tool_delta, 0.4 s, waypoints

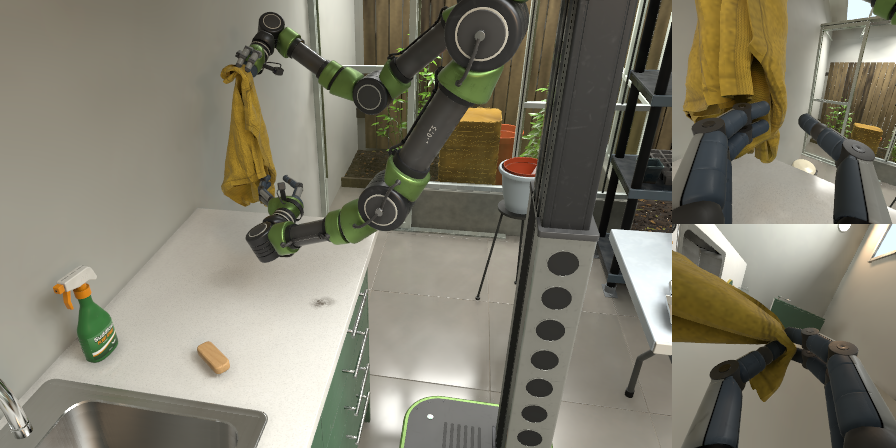R -248 334 1366, -9 -5 -99, 47 -88 1, 0, tips 0 -5 141, 12 8 144, -12 7 144. L -186 625 1328, -25 -23 94, 97 0 26, 32, tips 0 25 146, 12 -24 146, -12 -24 146. Base. Camera 994, -2 50 87, 100 5 0

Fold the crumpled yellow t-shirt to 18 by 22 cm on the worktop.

R500500500t500521487i500481490m500482490 L500507519503496501501t500500500i500500500m500500500 B499500500
